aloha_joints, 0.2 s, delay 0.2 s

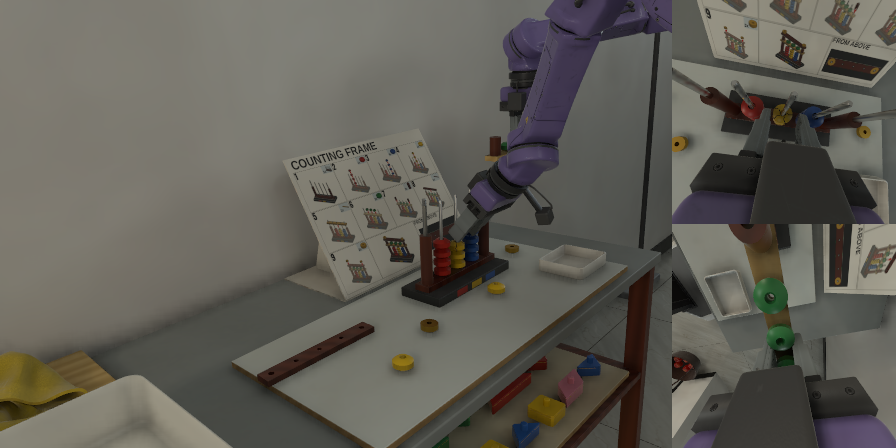R joints 121 37 58 86 -35 -97 -12, 561 -206 239, 0 0 -100, 99 -15 0, 27. L joints 135 -8 25 105 56 25 -63, 578 43 123, 63 -9 -77, -15 -99 -1, 38. Torso joints 654. Base. Camera 106 978 466, 62 -73 -29, -78 -62 -8
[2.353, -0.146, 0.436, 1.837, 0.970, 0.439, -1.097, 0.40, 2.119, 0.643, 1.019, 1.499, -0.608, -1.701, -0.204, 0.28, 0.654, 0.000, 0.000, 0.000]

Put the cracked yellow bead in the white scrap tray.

[2.239, -0.156, 0.410, 1.726, 0.921, 0.433, -1.080, 0.40, 2.120, 0.644, 1.019, 1.500, -0.607, -1.701, -0.204, 0.00, 0.654, 0.000, 0.000, 0.000]
